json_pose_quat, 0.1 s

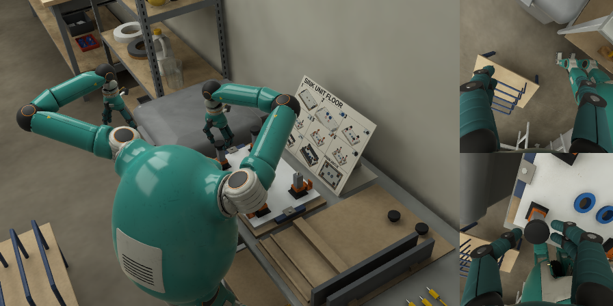R 367 98 1012, 0 0 -100, -3 -100 0, 46, tips 0 -32 145, 12 31 147, -12 31 147. L 221 454 1076, 0 0 -100, 0 -100 0, 126, tips 0 75 145, 12 -74 147, -12 -74 147. Base. Camera -770 -807 2158, 61 46 -64, 54 -84 -9
{"right": {"position": [0.367, 0.098, 1.012], "rotation": [0.001, -1.000, 0.013, -0.001], "gripper": 0.046, "thumb": [0.000, -0.032, 0.145], "index": [0.012, 0.031, 0.147], "middle": [-0.012, 0.031, 0.147]}, "left": {"position": [0.221, 0.454, 1.076], "rotation": [0.000, 1.000, 0.000, 0.000], "gripper": 0.126, "thumb": [0.000, 0.075, 0.145], "index": [0.012, -0.074, 0.147], "middle": [-0.012, -0.074, 0.147]}, "base": [0.000, 0.000, 0.000]}

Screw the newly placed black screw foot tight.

{"right": {"position": [0.366, 0.098, 1.011], "rotation": [0.003, -0.970, -0.244, -0.002]}, "left": {"position": [0.221, 0.454, 1.075]}}
